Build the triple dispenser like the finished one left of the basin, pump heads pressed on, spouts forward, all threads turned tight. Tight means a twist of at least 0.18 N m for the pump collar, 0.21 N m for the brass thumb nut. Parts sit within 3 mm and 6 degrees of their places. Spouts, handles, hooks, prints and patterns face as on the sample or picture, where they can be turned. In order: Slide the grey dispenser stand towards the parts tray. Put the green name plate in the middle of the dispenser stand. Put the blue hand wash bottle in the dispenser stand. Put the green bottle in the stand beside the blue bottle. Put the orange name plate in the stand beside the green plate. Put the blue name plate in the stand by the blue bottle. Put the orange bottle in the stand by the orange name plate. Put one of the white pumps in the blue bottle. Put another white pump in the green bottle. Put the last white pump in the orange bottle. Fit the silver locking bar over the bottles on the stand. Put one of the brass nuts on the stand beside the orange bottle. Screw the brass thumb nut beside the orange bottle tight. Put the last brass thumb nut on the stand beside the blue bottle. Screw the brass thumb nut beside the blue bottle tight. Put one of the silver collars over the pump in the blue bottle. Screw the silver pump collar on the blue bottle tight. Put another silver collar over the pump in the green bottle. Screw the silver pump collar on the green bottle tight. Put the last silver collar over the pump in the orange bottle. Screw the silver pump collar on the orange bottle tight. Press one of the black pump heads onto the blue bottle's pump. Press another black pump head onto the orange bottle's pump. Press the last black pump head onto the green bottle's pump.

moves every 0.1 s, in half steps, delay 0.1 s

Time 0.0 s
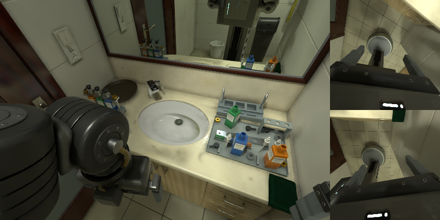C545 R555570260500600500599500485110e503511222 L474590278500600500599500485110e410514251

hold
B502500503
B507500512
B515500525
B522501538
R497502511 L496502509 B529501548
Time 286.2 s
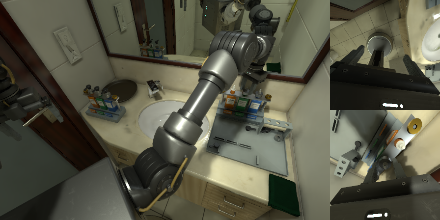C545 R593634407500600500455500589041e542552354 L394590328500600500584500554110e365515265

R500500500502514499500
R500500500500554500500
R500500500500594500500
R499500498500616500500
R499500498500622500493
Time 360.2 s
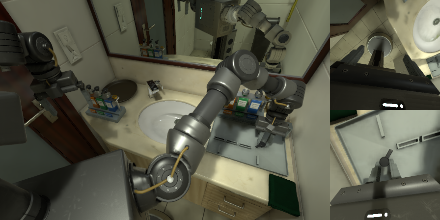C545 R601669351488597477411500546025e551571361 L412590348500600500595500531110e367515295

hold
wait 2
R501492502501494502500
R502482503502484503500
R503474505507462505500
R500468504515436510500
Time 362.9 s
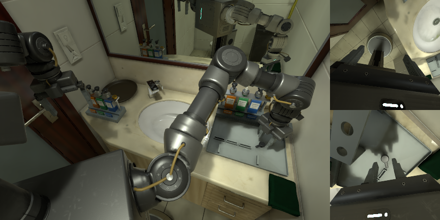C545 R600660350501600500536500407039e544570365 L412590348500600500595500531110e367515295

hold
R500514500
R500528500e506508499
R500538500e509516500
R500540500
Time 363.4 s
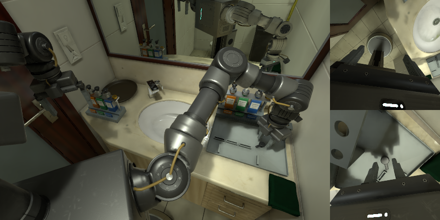C545 R600664350500600500536500407039e545571365 L412590348500600500595500531110e367515295

R499534498
R497522499
R498510501
R500502500
hold
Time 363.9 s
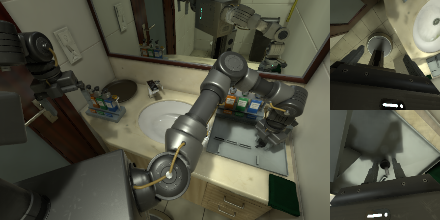C545 R600670350500600500536500407039e546575366 L412590348500600500595500531110e367515295

hold
R500500500500500500479
hold
hold
hold
R499492498
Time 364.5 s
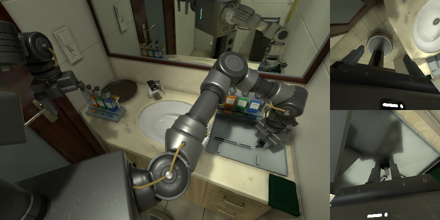C545 R600670350500600500536500407026e546575366 L412590348500600500595500531110e367515295

R500478500
R495460512500496500490
R484448529500488500500
R474434553500476500500
R465424577500466500500e446450514
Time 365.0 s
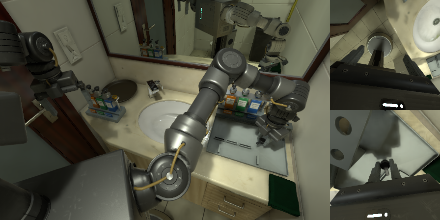C545 R599663353501600500539500408025e543571367 L412590348500600500595500531110e367515295

R462416592500462500500e444430501
R463410598500460500500e450432496
R473408600500458500500e466444489
R483410601500458500500e487448477
R494410604501458502500e515450462
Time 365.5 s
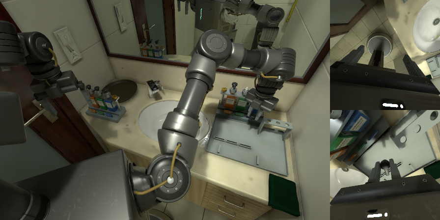C545 R591642375501600500567500426025e530557367 L412590348500600500595500531110e367515295

R505412605501458502500e546466452
R512416601501458502500
R514428591500462500500
R514450570502472499500
R510482547503484498500
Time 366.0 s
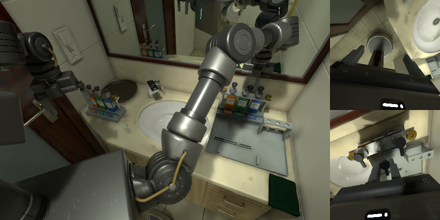C545 R591621400500600499589500455025e544551356 L412590348500600500595500530110e367515295

R505508522503494501500
R500514509
R499510503
R500506500
R499504498
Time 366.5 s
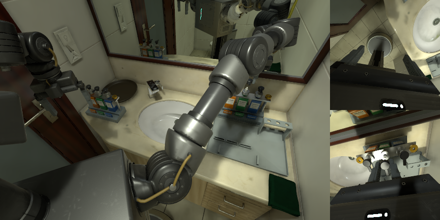C545 R593620407500600501592500461025e550557354 L412590348500600500595500531110e367515295

R499502498
hold
R500500500
hold
hold
R500512500
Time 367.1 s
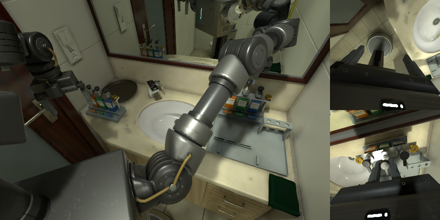C545 R593620407500600501592500461025e550557354 L412590348500600500595500531110e367515295

R500524500
R501526502
R501520502
R500516500
R499512498
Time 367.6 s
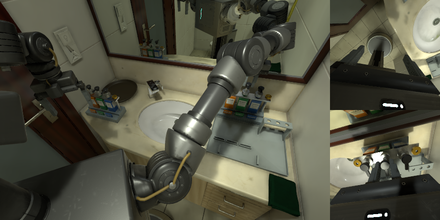C545 R593625407500600501592500461025e550559356 L412590348500600500595500531110e367515295

R499508498
hold
hold
R500508500
R500512500
R500518500
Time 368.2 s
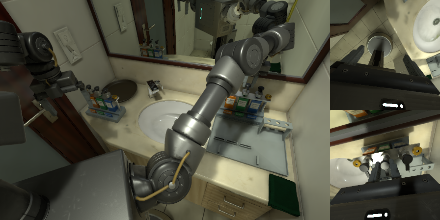C545 R593626407500600501592500461025e549559357 L412590348500600500595500531110e367515295

R502526499
R502532499
R502538499
R502544499
R504546500
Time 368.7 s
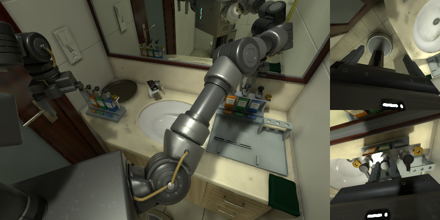C545 R593627407501600502592499461025e548560358 L411590348500600500595500530110e367514295

R504542500
R504540500
R504530500
R504518500
R504510500
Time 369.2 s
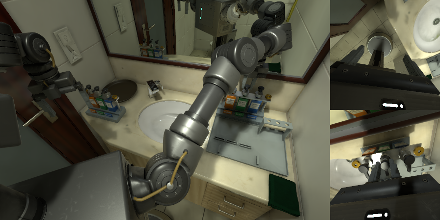C545 R592628407502600502592499462025e547560359 L411590347500600500595500530110e367515295

R504504500
R502502499
hold
hold
R502504499500500500530
hold
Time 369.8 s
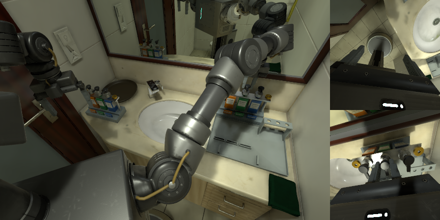C545 R593628407500600501592500461025e549560357 L412590348500600500595500531110e367515295

hold
R501502502
hold
hold
R499496498
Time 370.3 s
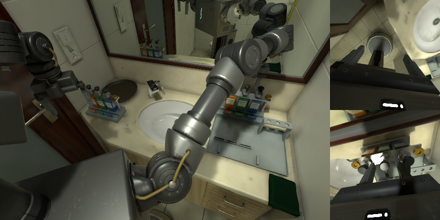C545 R593628407500600501592500461055e549561357 L412590348500600500595500531110e367515295

R498482497
R491468491
R466462468497508499500e441444510
R439464443498516501500e386418524
R417464425500524500500e353412527
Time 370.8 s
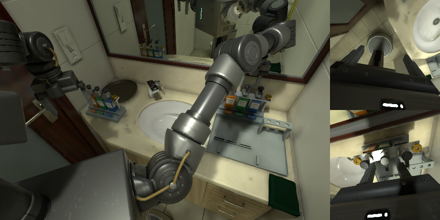C545 R591624404500600500592500460055e544555357 L413590348500600500595500531110e367515295

R409468413500526500500e350420514
R410474412499526498500e368438505
R421480420498522501500
R439486440498518501500
R459490459498512501500
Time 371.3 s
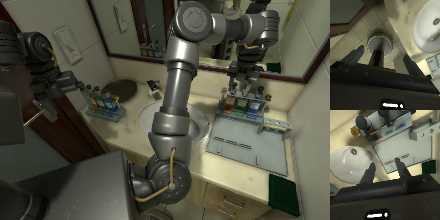C545 R570616385501600501581500442055e511537361 L412590348500600500595500531110e367515295

R479496479
R492500493
hold
R500500500498500501500
hold
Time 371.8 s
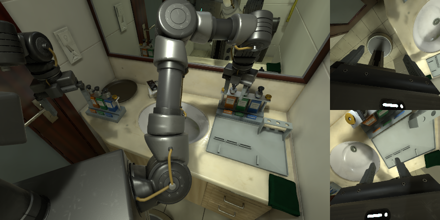C545 R564615379500600501578500438055e504535361 L412590348500600500595500531110e367515295

hold
hold
hold
hold
hold
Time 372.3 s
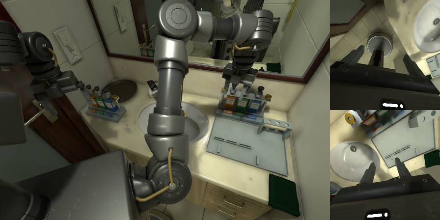C545 R564615379500600500578500437055e504535360 L412590348500600500595500531110e367515295

hold
hold
hold
hold
hold
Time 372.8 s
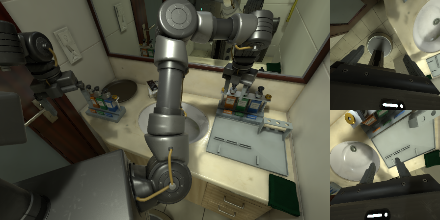C545 R564615379500600500578500437055e504535361 L412590348500600500595500531110e367515295

done
